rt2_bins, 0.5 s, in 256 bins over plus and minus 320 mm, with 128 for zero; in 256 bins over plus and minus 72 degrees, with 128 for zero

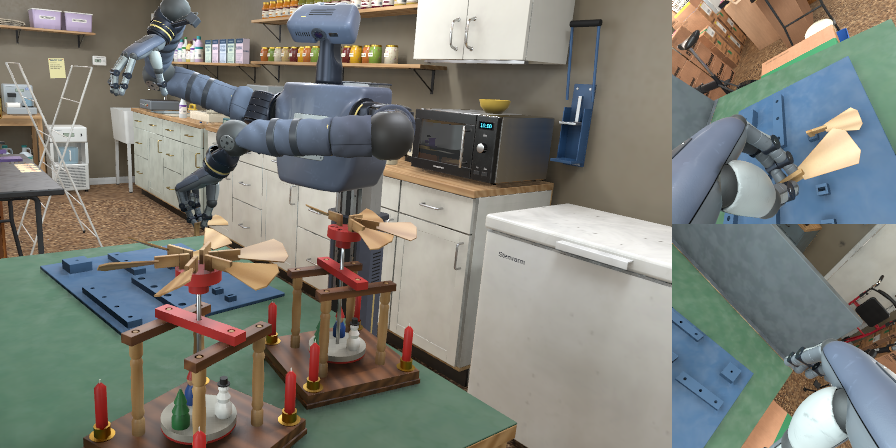R 461 -228 412, 0 0 -100, 100 0 0, 96, tips 15 -12 123, 21 106 124, 4 106 125, -13 107 122, -28 104 102. L 485 35 145, -1 -1 -100, -19 98 0, 0, tips 15 -40 124, 23 -55 125, 6 -55 125, -10 -41 58, -21 -40 52. Base. Camera 1237 1057 466, -74 -63 -24, -66 75 5

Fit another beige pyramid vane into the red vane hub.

0 128 128 128 128 128 128 0 128 128 128 128 128 128 128 128 128 128 128 128 128 128 128 137 176 157 126 130 185 255 128 128 128 128 128 128 128 128 128 128 128 128 128 128 128 128 128 128
